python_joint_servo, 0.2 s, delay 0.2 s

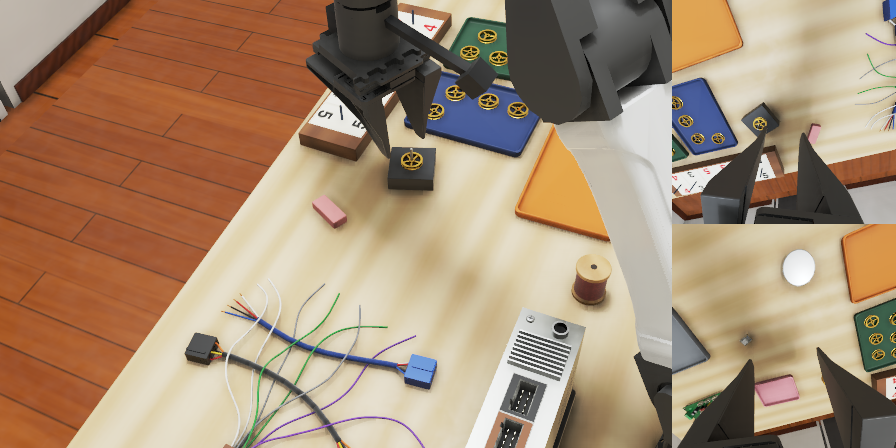R joints 0 26 74 81 89 -1, 397 -296 118, -2 1 -100, -2 100 1, 75. L joints 17 35 63 83 90 -1, 419 190 104, -1 0 -100, 32 95 0, 40. Camera 73 672 654, 46 -48 -75, -80 -59 -10
right.servo_j([0.007, 0.445, 1.294, 1.420, 1.558, -0.015])
right.gripper.move(0.075)
left.servo_j([0.299, 0.608, 1.098, 1.443, 1.569, -0.022])
left.gripper.move(0.040)

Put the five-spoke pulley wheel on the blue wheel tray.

left.servo_j([0.390, 0.708, 1.055, 1.380, 1.571, -0.030])
